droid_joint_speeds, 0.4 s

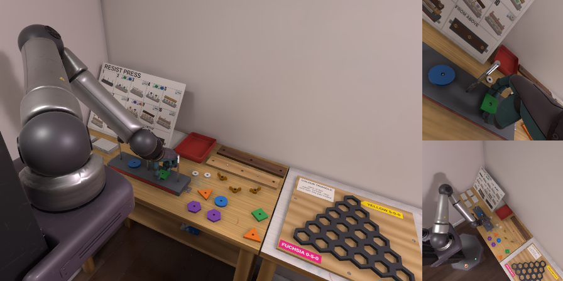R joints -52 77 -47 130 159 53 -112, 434 27 37, 1 0 -100, 100 -1 1, 38, tips 15 20 124, 24 72 125, 6 72 125, -10 42 57, -22 41 52. Torso joints 800. Base. Camera -204 -398 700, 77 30 -56, 41 -91 8

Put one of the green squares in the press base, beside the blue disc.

[-0.10, -0.34, -0.17, 0.13, -0.28, -0.16, 0.07, 0.30, -0.001, -0.037, 0.000, 0.000, 0.039, 0.000, 0.000, 0.039, 0.001, 0.000, -0.003, 0.011, 0.002, -0.005, 0.013, 0.000, 0.000, 0.000, 0.000]
